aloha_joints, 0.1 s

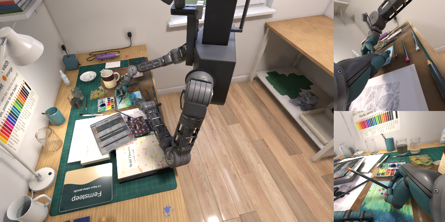R joints 36 28 -48 76 85 -44 6, 580 -37 765, -27 65 -71, 92 38 -1, 0, tips 18 36 106, 19 53 107, 6 45 62, -10 44 56. L joints 8 29 -48 114 14 -45 14, 425 -3 724, 19 -18 -97, -71 66 -26, 22, tips 55 -104 75, 24 -135 107, 4 -147 108, -15 -136 106. Torso joints 370. Base. Camera 23 804 1678, 18 -64 -75, -98 -22 -5
[0.133, 0.501, -0.838, 1.993, 0.246, -0.794, 0.237, 0.23, 0.055, -0.104, 0.075, 0.024, -0.135, 0.107, 0.004, -0.147, 0.108, -0.015, -0.136, 0.106, 0.631, 0.490, -0.843, 1.333, 1.487, -0.770, 0.112, 0.00, 0.018, 0.036, 0.106, 0.019, 0.053, 0.107, 0.006, 0.045, 0.062, -0.010, 0.044, 0.056, 0.370, 0.000, 0.000, 0.000]

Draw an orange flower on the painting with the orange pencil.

[0.146, 0.496, -0.849, 1.977, 0.264, -0.846, 0.235, 0.07, 0.055, -0.104, 0.075, 0.023, -0.123, 0.116, 0.004, -0.144, 0.111, -0.015, -0.132, 0.110, 0.643, 0.507, -0.866, 1.351, 1.498, -0.759, 0.131, 0.00, 0.019, 0.050, 0.099, 0.023, 0.037, 0.092, 0.006, 0.045, 0.063, -0.010, 0.044, 0.056, 0.369, 0.000, 0.000, 0.000]
